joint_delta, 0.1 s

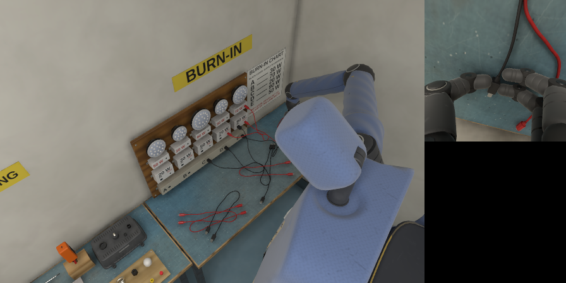R joints 58 74 -98 66 -51 -5 78, 542 -934 3, -3 -20 -98, 99 10 -5, 11, tips 0 -17 158, 15 20 156, -15 14 160. Torso joints 921. Base. Camera 8 395 1424, 47 -50 -73, -78 -61 -8

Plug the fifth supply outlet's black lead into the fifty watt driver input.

R498496497498497493501489t500507497i500496502m500492497 B500500500
